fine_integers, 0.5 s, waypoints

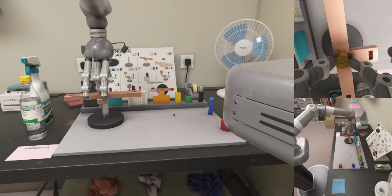R 685 215 152, -1 1 -100, -88 47 1, 25, tips 0 -26 176, 30 95 176, 0 22 178, -30 96 176. Camera -33 357 330, 87 -39 -30, -42 -91 -2
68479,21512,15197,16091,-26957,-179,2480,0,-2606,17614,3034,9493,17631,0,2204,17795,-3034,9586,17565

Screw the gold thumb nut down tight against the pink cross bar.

68389,21497,15191,13076,-28451,-208,3627,0,-3242,17587,3034,10319,17212,0,2870,17809,-3034,10425,17147
